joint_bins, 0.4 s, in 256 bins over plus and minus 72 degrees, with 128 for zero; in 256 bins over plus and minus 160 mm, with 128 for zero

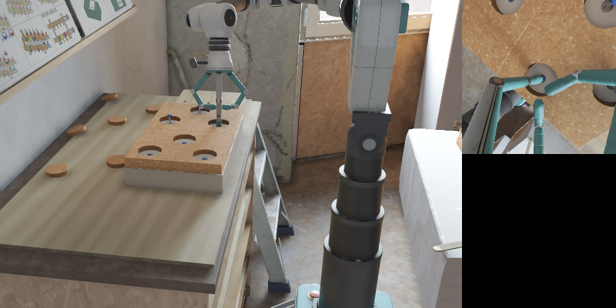R joints 87 54 -95 116 -87 71 -38, 399 -87 86, -4 28 -96, 14 -95 -28, 9, tips 0 1 198, 13 8 146, -14 7 146. Torso joints 382. Base. Camera 169 1369 690, 12 -90 -43, -99 -14 1

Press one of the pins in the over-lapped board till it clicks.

128 128 128 127 128 128 127 14 128 131 127 128 128 128 128 128 128 128 128 128 128
